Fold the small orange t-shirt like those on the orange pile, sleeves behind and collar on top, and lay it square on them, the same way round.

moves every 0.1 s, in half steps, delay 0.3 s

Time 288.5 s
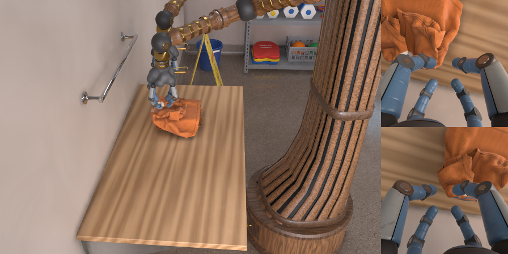C535 R464723674496600492442491419049t500465679i535500679m500534678r466500678e522614759 L464723616495600508579508440050t500534679i535500679m500465679r466500679e558638661

R539476510495500494500 L538476487504500495500
R539476510497500495500 L538478487506500495500
R539478510497500495500 L540478485506500495500
R541480509495500496500e519492527 L540478485506500495500e496488505
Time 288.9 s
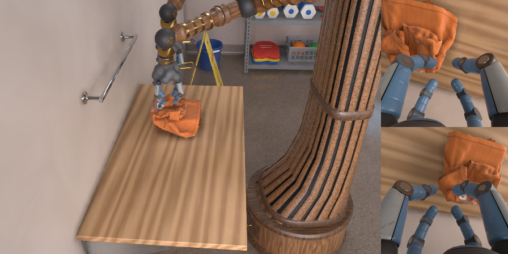C535 R472717677500599488442491419049t500465679i535500679m500534678r466500678e526612767 L473717614500599511579507439050t500534679i535500679m500465679r466500679e559635664

R543480509495500496500 L542480486506500495500e496486505
R543480511495500496500 L544482487504500495500
R543480509495500494500 L544482487504500495500
R546482508495500494500 L546484487506500495500
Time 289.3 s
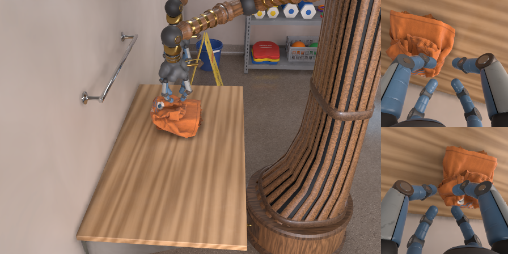C535 R480713679502599486441490420049t500465679i535500679m500534678r466500678e530610773 L480713611502599515579508440050t500534679i535500679m500465679r466500679e560633666

R546486508495498496500 L544486487506500495500
R540488506495498496500 L539488489506500495500
R534490504497500497500e515496517 L534490492504502495500
R529492503497500497500 L527494494503502497500
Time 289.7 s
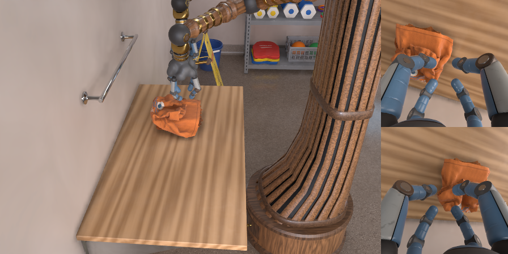C535 R489709682505598482441488420049t500465679i535500679m500534678r466500678e536609780 L490710609504598519580508440050t500534679i535500679m500465679r466500679e562633668

R520494502 L519496493e496496499
L512496495e494492498
hold
R503500499
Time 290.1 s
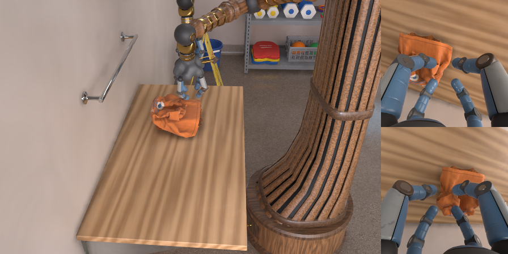C535 R495708683507598479441487420049t500465679i535500679m500534678r466500678e539609784 L496708608506598521579508440050t500534679i535500679m500465679r466500679e563633669

hold
hold
hold
R501498496t500495500i505500500m500506501r494500501 L502502494502500501500t500506500i505500500m500495500r494500500
